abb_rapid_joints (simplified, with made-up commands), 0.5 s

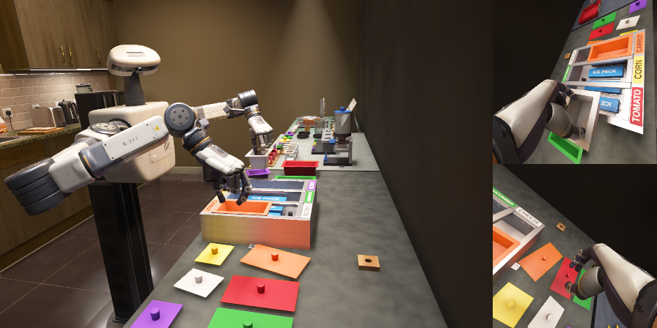R joints 70 76 -52 116 71 -79 37, 520 -361 993, 0 0 -100, 100 1 0, 30, tips 15 24 124, 24 69 125, 6 69 125, -10 40 66, -21 39 60. L joints 93 56 -79 121 86 -65 20, 480 128 984, 0 0 -100, -67 75 1, 42, tips 10 -6 125, 19 -83 126, 6 -43 74, -10 -40 66, -22 -39 59. Torso joints 605. Base. Camera 760 -1043 1282, -26 92 -27, 96 26 -6
T_ROB_R: MoveAbsJ [69.6,75.8,-51.6,115.7,71.2,-79.0,36.9], v10, fine, tool0;
T_ROB_R: g_MoveTo 29.6;
T_ROB_R: Set_thumb [14.9,24.3,124.4];
T_ROB_R: Set_index [23.8,68.8,125.2];
T_ROB_R: Set_middle [6.4,69.0,125.4];
T_ROB_R: Set_ring [-9.7,40.3,65.6];
T_ROB_R: Set_little [-21.3,38.8,59.7];
T_ROB_L: MoveAbsJ [92.9,55.6,-79.3,121.0,86.5,-65.5,19.5], v10, fine, tool0;
T_ROB_L: g_MoveTo 41.7;
T_ROB_L: Set_thumb [9.6,-6.4,124.7];
T_ROB_L: Set_index [19.0,-82.7,125.9];
T_ROB_L: Set_middle [6.2,-43.5,74.0];
T_ROB_L: Set_ring [-9.8,-39.9,66.3];
T_ROB_L: Set_little [-21.5,-39.1,59.4];
Set_torso [605.0];
Set_base [0.0,0.0,0.0];

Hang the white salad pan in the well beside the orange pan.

T_ROB_R: MoveAbsJ [69.6,75.9,-51.6,115.7,71.3,-78.9,36.9], v10, fine, tool0;
T_ROB_R: Set_thumb [15.1,24.4,124.4];
T_ROB_R: Set_index [23.3,68.4,125.2];
T_ROB_R: Set_ring [-9.8,40.2,65.6];
T_ROB_R: Set_little [-21.1,38.8,59.8];
T_ROB_L: MoveAbsJ [93.8,35.3,-82.7,107.0,80.1,-64.7,26.5], v300, fine, tool0;
T_ROB_L: g_MoveTo 66.4;
T_ROB_L: Set_thumb [7.7,10.5,121.7];
T_ROB_L: Set_index [19.6,-98.0,124.3];
T_ROB_L: Set_middle [6.2,-43.5,74.1];
T_ROB_L: Set_ring [-9.8,-40.0,66.5];
T_ROB_L: Set_little [-21.1,-39.1,58.7];
Set_base [0.0,0.1,0.0];
